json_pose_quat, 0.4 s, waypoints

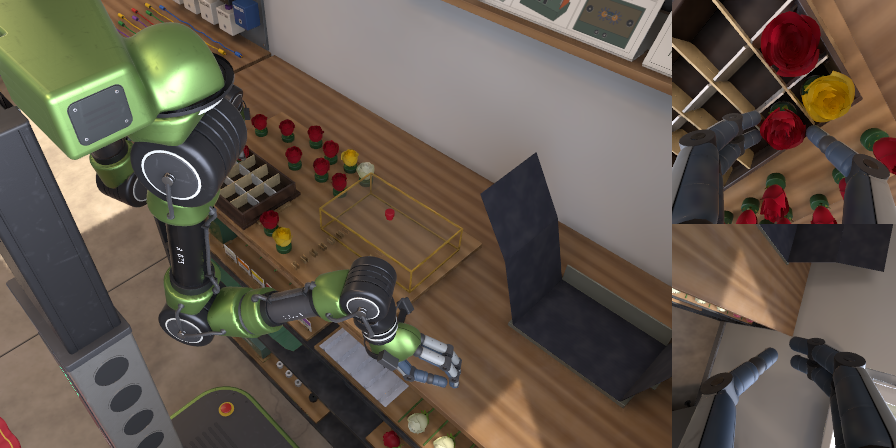R 280 -536 247, 42 -66 -62, 33 -52 79, 13, tips 0 -15 146, 12 14 146, -12 14 147. L 512 393 77, 0 0 -100, 70 71 0, 49, tips 0 33 145, 12 -33 147, -12 -32 147. Base. Camera -203 -835 1164, 46 53 -71, 74 -68 -3
{"right": {"position": [0.280, -0.536, 0.247], "rotation": [0.420, 0.863, 0.252, 0.122], "gripper": 0.013, "thumb": [0.000, -0.015, 0.146], "index": [0.012, 0.014, 0.146], "middle": [-0.012, 0.014, 0.147]}, "left": {"position": [0.512, 0.393, 0.077], "rotation": [0.000, 0.380, 0.925, 0.002], "gripper": 0.049, "thumb": [0.000, 0.033, 0.145], "index": [0.012, -0.033, 0.147], "middle": [-0.012, -0.032, 0.147]}, "base": [0.000, 0.000, 0.000]}

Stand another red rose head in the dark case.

{"right": {"gripper": 0.012}, "left": {"position": [0.512, 0.392, 0.078], "gripper": 0.065, "thumb": [0.000, 0.042, 0.146], "index": [0.012, -0.041, 0.147], "middle": [-0.012, -0.041, 0.147]}}
